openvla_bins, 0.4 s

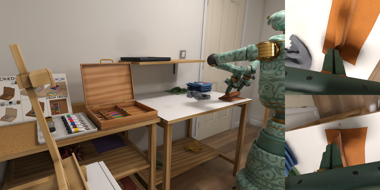R 887 -47 1605, -20 81 54, 46 57 -68, 2. L 740 -23 1519, -20 82 54, 47 56 -68, 2. Base. Camera 397, 0 -97 -23

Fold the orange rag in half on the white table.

139 145 113 144 126 135 3 139 144 113 144 126 137 5 128 128 128
